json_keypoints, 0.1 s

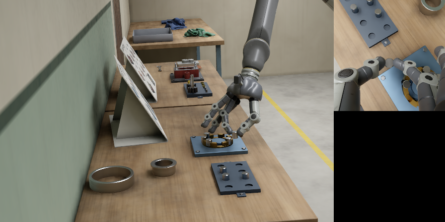R 512 293 91, 24 52 -82, 92 -40 2, 14, tips 0 -20 175, 30 95 176, 0 17 178, -30 96 176. Base. Camera 433 1893 612, 18 -95 -27, -98 -17 -6
{"arm": {"points": [482.2, 230.3, 189.3, 496.2, 299.4, 90.8, 527.0, 286.1, 91.5], "thumb": [0.0, -19.7, 175.1], "index": [30.3, 94.8, 176.2], "middle": [0.0, 17.1, 177.7], "ring": [-30.3, 96.0, 175.7]}, "base": [0.0, 0.0, 0.000]}

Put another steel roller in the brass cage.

{"arm": {"points": [490.2, 181.6, 190.2, 512.7, 247.3, 91.8, 530.7, 238.7, 92.3], "thumb": [0.0, -4.1, 168.4], "index": [30.3, 94.4, 176.4], "middle": [0.0, -7.9, 165.8], "ring": [-30.3, 95.6, 175.9]}}
